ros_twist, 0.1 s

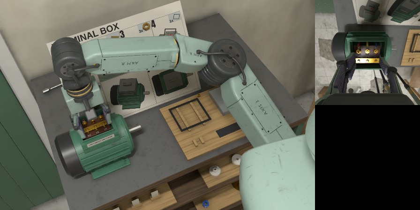R 512 464 1038, 1 -2 -100, 23 -97 2, 63. Base. Camera -112 332 1855, 62 -4 -78, -17 -98 -8

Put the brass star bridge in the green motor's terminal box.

twist: {linear: {x: 0.000, y: 0.000, z: -0.003}, angular: {x: -0.04, y: 0.07, z: 0.00}}
gripper: {position: 0.078}
cmd_vel: {linear: {x: 0.000, y: 0.000}, angular: {z: 0.00}}
